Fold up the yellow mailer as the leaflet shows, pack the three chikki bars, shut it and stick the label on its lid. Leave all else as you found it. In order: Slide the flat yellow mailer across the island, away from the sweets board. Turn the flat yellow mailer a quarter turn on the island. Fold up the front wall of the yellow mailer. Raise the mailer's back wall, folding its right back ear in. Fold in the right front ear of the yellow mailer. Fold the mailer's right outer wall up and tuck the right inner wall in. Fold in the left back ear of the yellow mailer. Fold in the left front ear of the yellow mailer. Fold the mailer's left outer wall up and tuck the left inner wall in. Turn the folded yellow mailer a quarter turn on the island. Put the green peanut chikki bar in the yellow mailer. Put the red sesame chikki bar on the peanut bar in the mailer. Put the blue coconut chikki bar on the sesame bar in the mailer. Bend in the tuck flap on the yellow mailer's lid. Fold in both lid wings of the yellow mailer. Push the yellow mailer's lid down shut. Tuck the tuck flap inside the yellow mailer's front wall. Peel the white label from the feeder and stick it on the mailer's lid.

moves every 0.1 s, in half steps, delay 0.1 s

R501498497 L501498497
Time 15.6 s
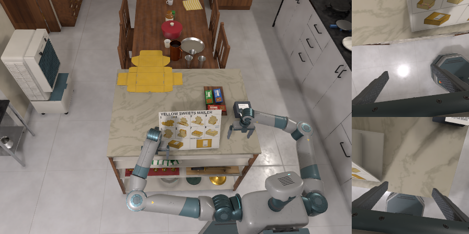C555 R621881481500600500600500506128e702823459 L482863430500600500600500506128e464821351

L504496499
L506496500501500502500
L510492505501498504500
L518488509500498506500
L526484517500496506500
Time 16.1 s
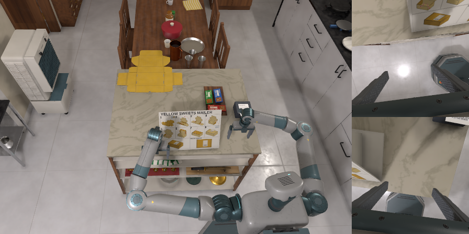C555 R621881481500600500600500506128e702823459 L482863431499600500600501507128e465820351

L536482522500496508500e507466536
L545484530501496510500e509470548
L557484535501498510500e512466557
L569488539501498510500e515466567
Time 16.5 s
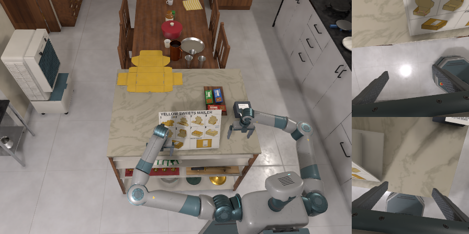C555 R621881481500600500600500506128e702823459 L488860435494600500599506509128e465815356

L583490543501498510500e520462576
L594496546503498510500e522470583
L607504546502500508500e526474590
L616512543504502505500e531484597
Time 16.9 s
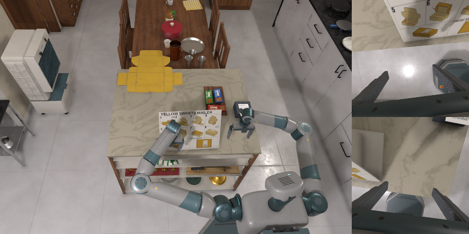C555 R621881481500600500600500506128e702823459 L501859443487599501599513510128e468809368

L625522538e534496602
L632528534501504497500e537506604
L638534526503504495500e538516601
L639538517502504493500e539526599
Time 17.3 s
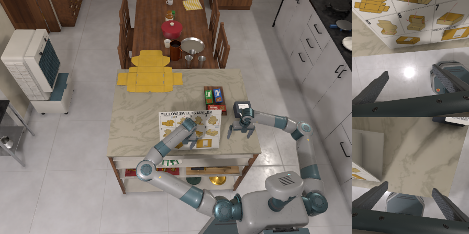C555 R621881481500600500600500506128e702823459 L522863449486599502599514509128e474807384

L637540509501504491500e543532596
L632540500498504488500e543540589
L624536495498502486500e539542578
L614534489498502486500e536546568
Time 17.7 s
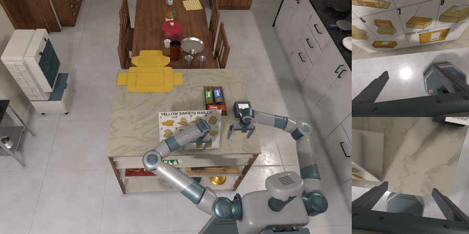C555 R621881481500600500600500506128e702823459 L542869451489599503599511507128e481811400

L600530485498502486500e533542557
L587524483498502488500e530540549
L570518484497502490500e525536540
L553514488498500492500
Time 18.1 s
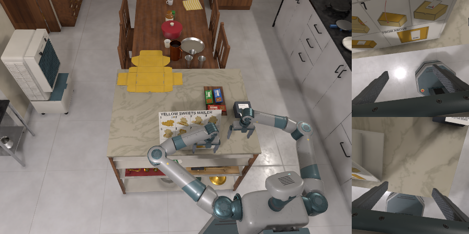C555 R621881481500600500600500506128e702823459 L560875449497600501600503506128e487818410

L535508491498500494500
hold
L509500495
hold
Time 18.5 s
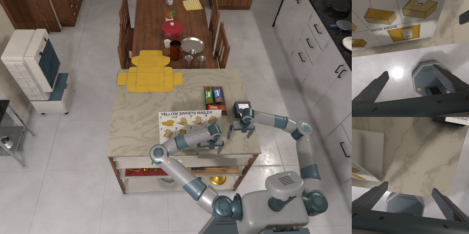C555 R621881481500600500600500506128e702823459 L565877448500600500600500506128e489821414

hold
hold
hold
hold
L503496497
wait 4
B499501499
B498504498
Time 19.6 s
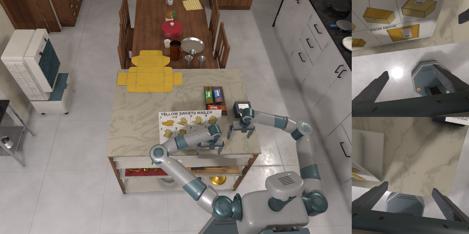C555 R621881481500600500600500506128e702823459 L566877447500600500600500506128e489821414

B496508496
B495511494
B493514492
B491517490
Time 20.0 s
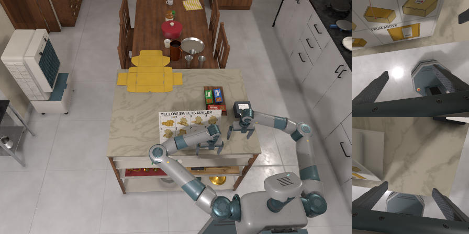C555 R620881480500600500600500505128e701823457 L565877447500600500600500505128e487821414

B490520489
B489523487
L501498497 B487526485
B486529483
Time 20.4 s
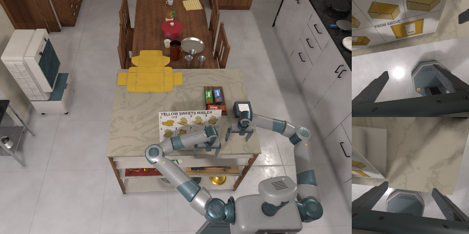C555 R616881475500600500600500502128e697823449 L560877444500600500600500501128e482821414

R501498497 B484532482
B483535481
B482538479
B481541477
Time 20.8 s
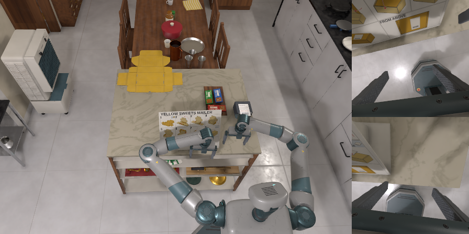C555 R611881469500600500600500496128e689823438 L553877440500600500600500496128e473821414

B479543475
B478546474
B477548473
B476550472
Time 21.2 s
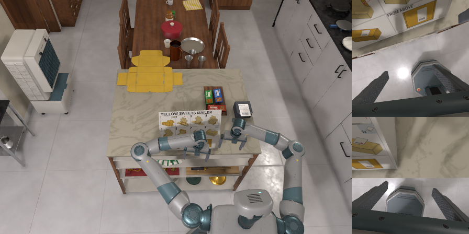C555 R603881460500600500599500489128e679823424 L543877436500600500599500488128e461821416

B475552471
B474555470
B473557468
B472558467
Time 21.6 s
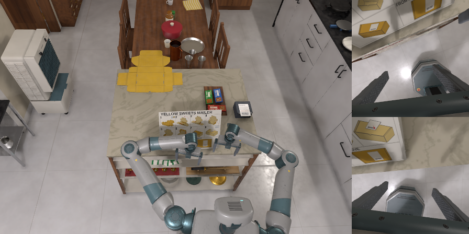C555 R592881450500600500598500480128e665823407 L530877432500600500598500480128e447821419

B472560466
B471562466
B470563465
B470564464
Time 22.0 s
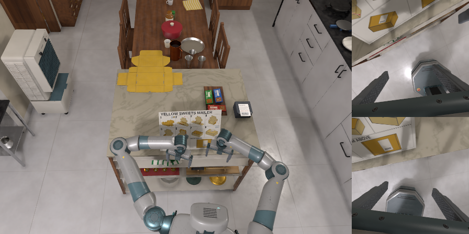C555 R579881440500600500595500470128e646823390 L516877428500600500595500470128e432821424

B470565463
B469566463
B469567463
B468568462
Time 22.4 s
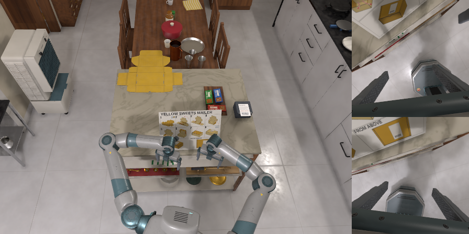C555 R563881431500600500591500460128e625823374 L499877426500600500591500459128e415821431

B468569461
B468569461
B468569462
B468569462
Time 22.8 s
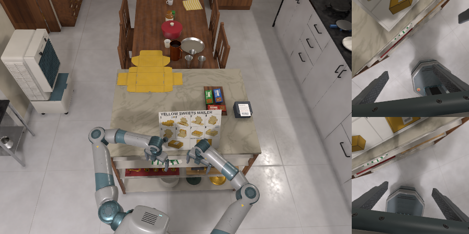C555 R546881423500600500586500449128e601823359 L481877426500600500586500449128e399821441

B468569462
B468568462
B468568462
B469568462
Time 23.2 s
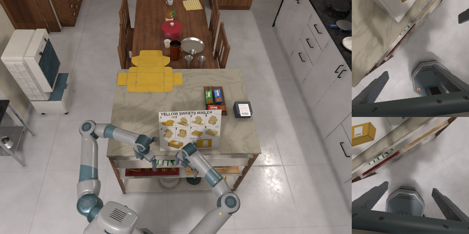C555 R527881418500600500580500439128e574823348 L464877428500600500579500439128e384821452

B469567462
B469566463
B470565464
B470563464
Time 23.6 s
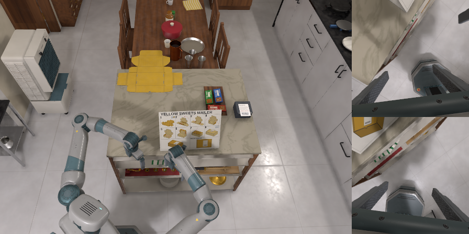C555 R509881414500600500572500431128e548823339 L447877432500600500572500430128e370821465

B471562465
B471561466
B472559467
B473557468
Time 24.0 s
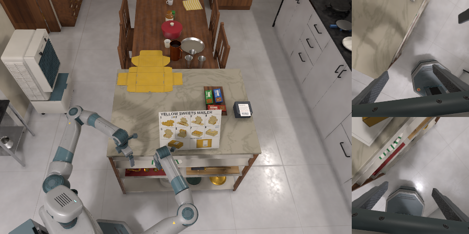C555 R494881413500600500565500424128e522823334 L434877436500600500565500424128e360821479

B474556469
B475554470
B476551471
B476549472
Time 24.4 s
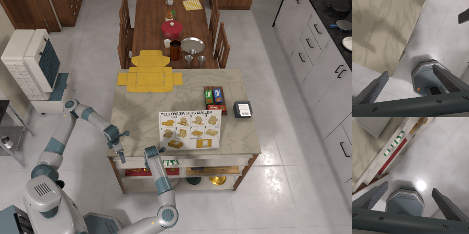C555 R476881414500600500557500418128e499823332 L419877443500600500556500417128e351821492

B477547473
B479545475
B480542477
B481539478
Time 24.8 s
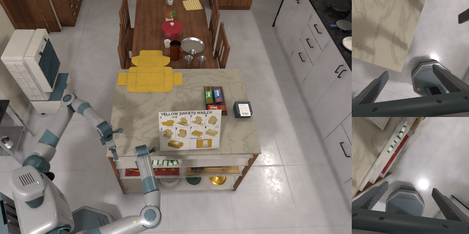C555 R465881415500600500550500414128e479823332 L410877448500600500550500413128e345821503

B482536479
B484533481
B485531483
B486528485
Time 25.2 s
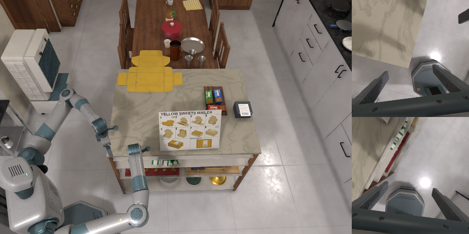C555 R453881417500600500544500410128e464823333 L401877454500600500544500410128e341821512

B488525486
B490521488
B491518489
B492515491
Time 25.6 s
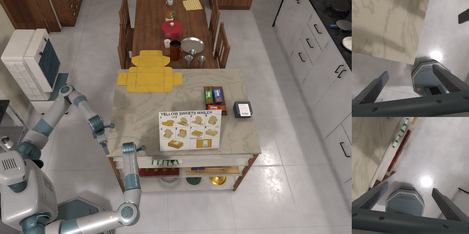C555 R446881419500600500540500408128e453823334 L396877458500600500540500408128e338821519

B494513493
B495509495
B497506497
hold
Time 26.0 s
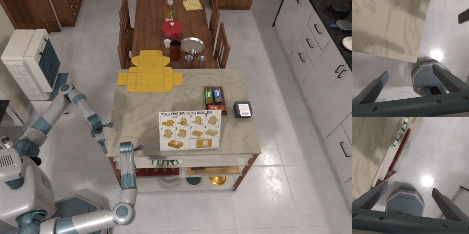C555 R443881420500600500538500408128e448823335 L393877460500600500538500407128e337821522

B500502499
B500506498
B501511497
B502517497
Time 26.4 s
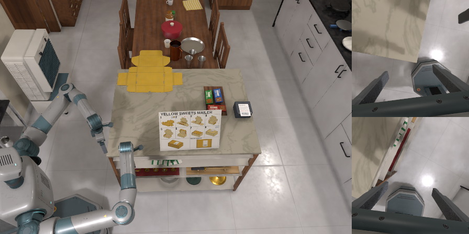C555 R443881420500600500538500407128e447823336 L393877461500600500537500407128e336821524

B502522496
B502527494
B502531493
B503536493
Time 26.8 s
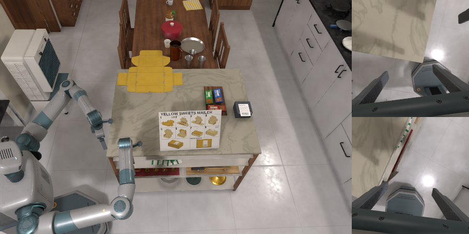C555 R441881427500600500536500407128e444823343 L391877469500600500536500407128e336821532

B504540492
B504544491
B504549490
B504553489
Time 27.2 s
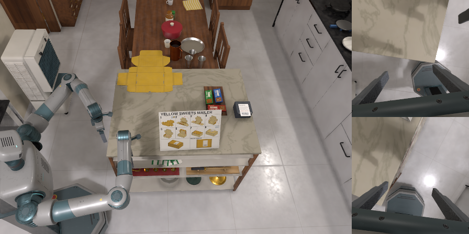C555 R437881440500600500534500406128e438823356 L389877483500600500534500406128e335821548

B505556488
B505559487
B506562487
B506565487
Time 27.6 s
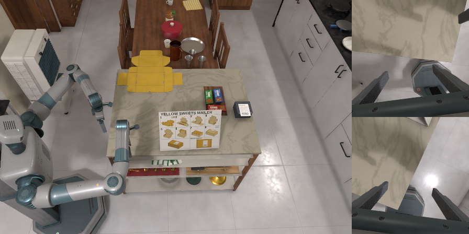C555 R433881456500600500531500405128e431823375 L386877501500600500531500405128e335821570

B506567486
B506569485
B506571485
B507572485
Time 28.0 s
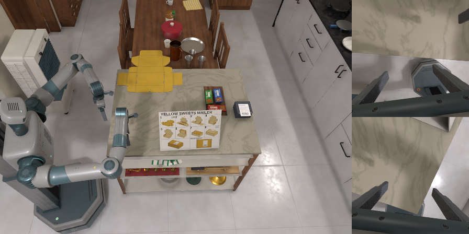C555 R428881481500600500526500404128e423823397 L384877528500600500526500404128e335821596

B507573485
B507574485
B507574484
B507574484
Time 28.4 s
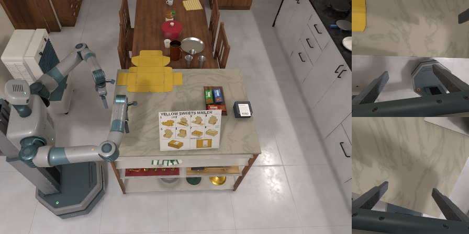C555 R425881506500600500522500402128e416823423 L383877555500600500522500402128e337821626

B506573485
B506572485
B507571485
B507570485
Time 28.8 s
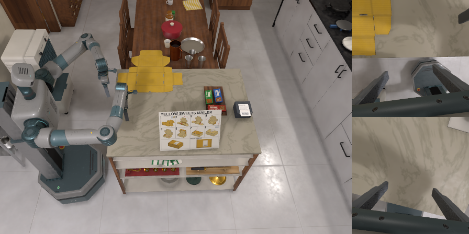C555 R422881532500600500517500402128e409823448 L382877582500600500517500401128e340821654

B506568486
B505566486
B505563487
B505560487
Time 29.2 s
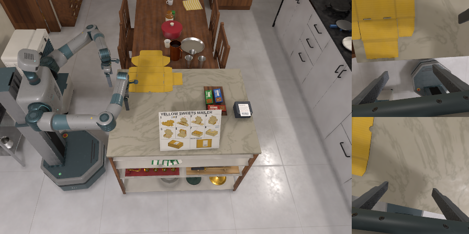C555 R422881552500600500514500401128e404823472 L383877604500600500513500401128e345821681

B505557488
B505553489
B505550490
B504546490
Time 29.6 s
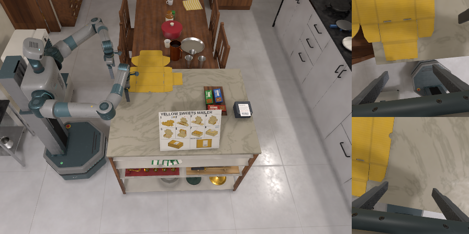C555 R421881575500600500509500400128e401823492 L385877628500600500509500400128e349821704

B504542491
B503537492
B503532493
B502528494
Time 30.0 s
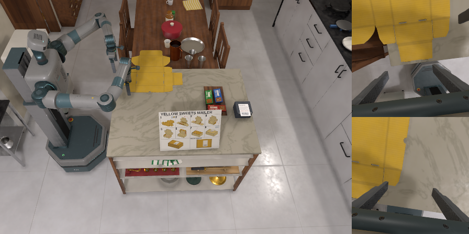C555 R421881589500600500507500400128e399823508 L387877644500600500506500400128e353821720

B502523495
B501518496
B501513498
B501508499
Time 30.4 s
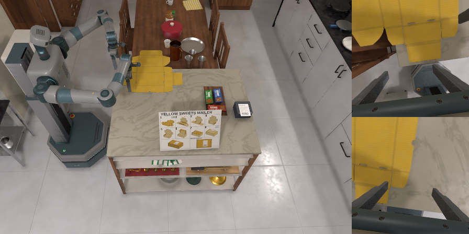C555 R422881598500600500505500400128e398823516 L388877653500600500505500400128e356821729

hold
hold
hold
hold
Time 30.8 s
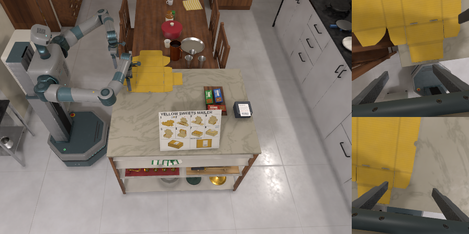C555 R422881599500600500505500400128e398823518 L389877654500600500505500400128e356821731

L498498501
hold
hold
hold
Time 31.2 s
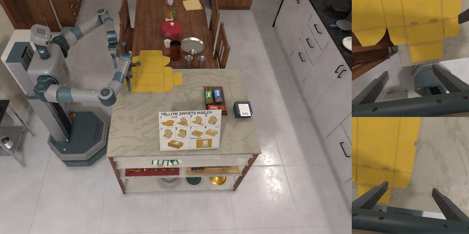C555 R422881599500600500505500400128e398823518 L389877654500600500505500400128e356821732

R542500506500500487500 L507504502
R586502515501500477460 L514512506500500500460
R620504523502500466460 L522518510500500500460
R631506524503500461460 L526518511500500500460
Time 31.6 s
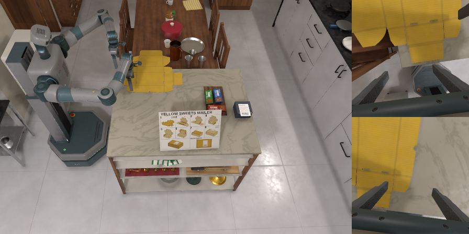C555 R428881600505600500505500400117e399823520 L390877655500600500504500400124e356822732

R634504525503500461460 L526518511500500500460
R635502523502500460460 L526518509502500499460
R635502523504500459460 L524520509501500497460
R637504524504500459463 L524520509499500498460
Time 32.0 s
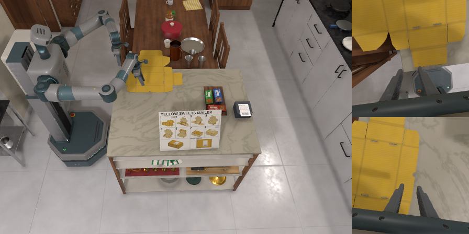C555 R450882604525597501505500400037e399823526 L394881657499600500504500400045e356824732

R636504524504500459500 L522522510499500498484
R636506524502500460500 L521524508
R633510523502500460500 L519526509
R633514523502500460500 L516528505
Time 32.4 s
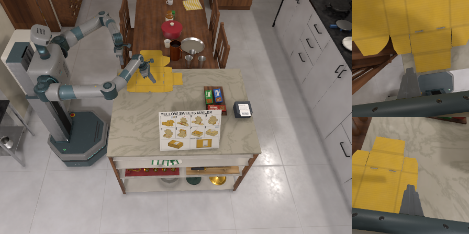C555 R469883608543590502504500400000e399824533 L398884658500600500504500400000e356826732

R629520522504500459500 L514528506
R627526523504500459500 L514530504
R624530522502500460500 L514530504
R618532522503500461500 L512528505
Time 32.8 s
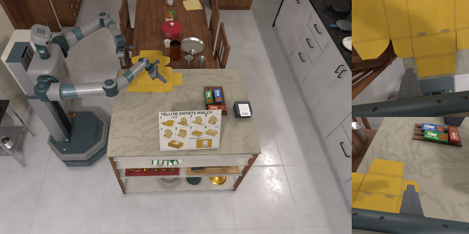C555 R494887613563578503504500400000e399830544 L401890660500600500504500400000e356829732

R582522514502500472500 L507520502
R544510505
hold
hold
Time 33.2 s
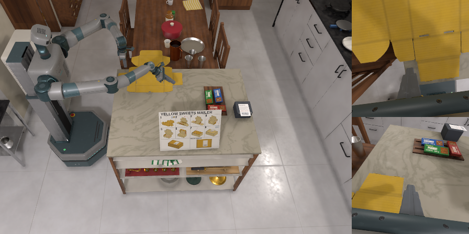C555 R510892616574567503504500400000e396837556 L403894661500600500504500400000e357831732

R497498499
hold
hold
R494526500 L501524497
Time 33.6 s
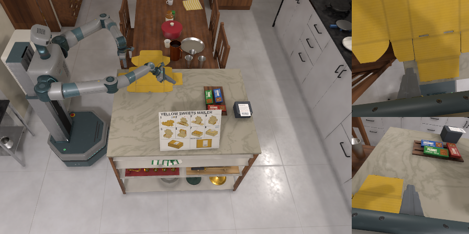C555 R511892615575566503504500400000e396837557 L403894660500600500504500400000e357831732

R492550500 L503550497501502502500
R492564502500498500500 L503562497
R494556502 L503558497
R496544499 L499546498e501520497
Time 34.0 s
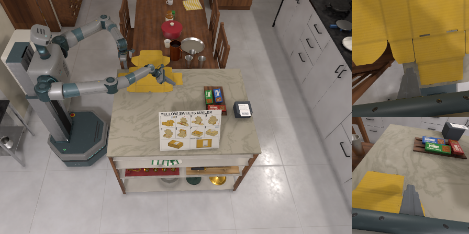C555 R510897616575566503504500400000e395841558 L404899660500600500504500400000e357834731

R494532495 L497534499e501514497
R494518495 Le500506500
L497510497
hold
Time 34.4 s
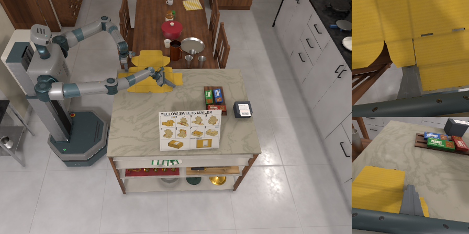C555 R510904616576565504505500400000e395845560 L404906660500600500504500400000e357837731

hold
hold
R492502500 L502502493
R489498504 L505496490
R483496507 L510496486500500500500
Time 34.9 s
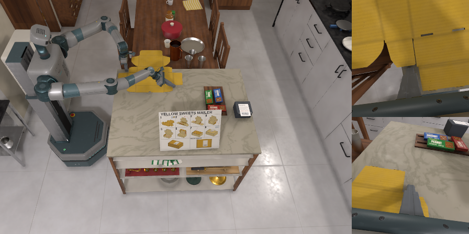C555 R510904616576565504505500400000e394845560 L404906660500600500504500400000e357837731

R479496507 L512496484
R469496487496502508500 L502496485
R460496460493504511500 L489496487
R454496439490504514500 L481496487
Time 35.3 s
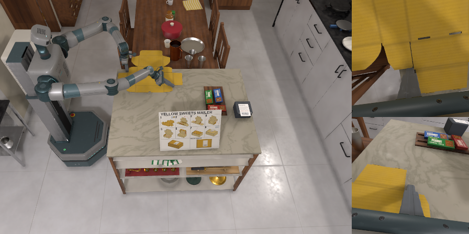C555 R508904617575566503504500400000e395844557 L406906658500600500504500400000e359837729

R451498425489504518500 L479496488
R450502419487506519500 L479498488
R446502416488506521500 L479498488
R443502413486506523500 L479498488
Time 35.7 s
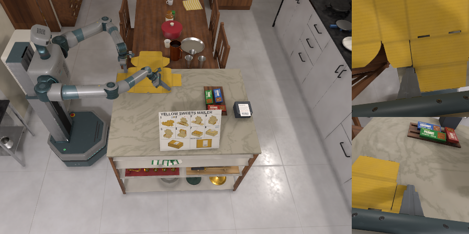C555 R500903607569572497502494400000e398840545 L403906657500600500504500400000e359837729

R440502410487506525500 L479498488
R435502405488506527500e504490434 L482498489
R430502403488506529500e501490429 L484498490
R424502398491506530500 L486498490
